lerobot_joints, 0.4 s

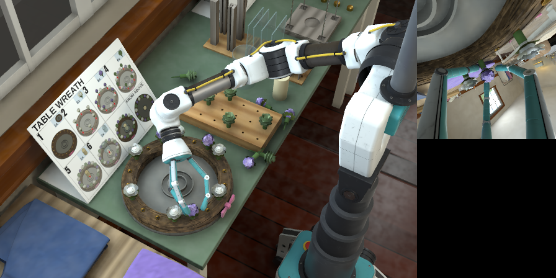R joints 59 3 -75 73 117 -77 -112, 367 271 864, -68 58 -45, -62 -13 77, 45, tips 0 -27 198, 25 17 199, -26 15 199. Torso joints 377. Base. Camera -119 942 2229, 33 -52 -78, -85 -53 -1
{"j1.pos": 58.7, "j2.pos": 3.3, "j3.pos": -74.7, "j4.pos": 72.9, "j5.pos": 117.2, "j6.pos": -77.4, "j7.pos": -112.1, "grip.pos": 26, "thumb_x.pos": 0.0, "thumb_y.pos": -27.0, "thumb_z.pos": 198.3, "index_x.pos": 24.7, "index_y.pos": 17.0, "index_z.pos": 199.3, "middle_x.pos": -26.0, "middle_y.pos": 15.5, "middle_z.pos": 199.1, "t1.pos": 377.3, "forward.pos": 0.0, "left.pos": 0.0, "turn_left.pos": 0.0}

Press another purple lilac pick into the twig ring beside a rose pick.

{"j1.pos": 60.8, "j2.pos": 4.7, "j3.pos": -73.9, "j4.pos": 73.9, "j5.pos": 117.4, "j6.pos": -78.9, "j7.pos": -110.9, "grip.pos": 27, "thumb_x.pos": 0.0, "thumb_y.pos": -29.9, "thumb_z.pos": 199.4, "index_x.pos": 25.8, "index_y.pos": 16.0, "index_z.pos": 199.3, "middle_x.pos": -25.4, "middle_y.pos": 15.7, "middle_z.pos": 199.0, "t1.pos": 377.3, "forward.pos": 0.0, "left.pos": 0.0, "turn_left.pos": 0.0}
